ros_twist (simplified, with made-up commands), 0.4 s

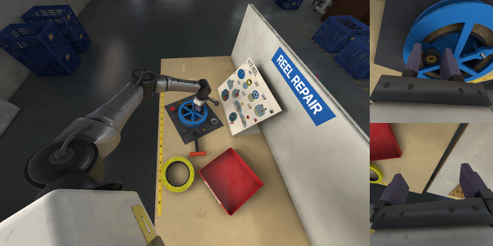R 400 -340 361, 0 0 -100, 0 -100 0, 94. L 591 394 69, 0 0 -100, -97 -24 0, 36. Head 52 60. Camera 200 53 742, 30 39 -87, 79 -61 0

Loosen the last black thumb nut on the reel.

right_twist: {linear: {x: 0.000, y: 0.000, z: 0.000}, angular: {x: 0.00, y: 0.00, z: 0.00}}
right_gripper: {position: 0.094}
left_twist: {linear: {x: 0.000, y: 0.000, z: 0.001}, angular: {x: 0.00, y: 0.00, z: -2.20}}
left_gripper: {position: 0.036}
head: {pan: 0.00, tilt: 0.00}
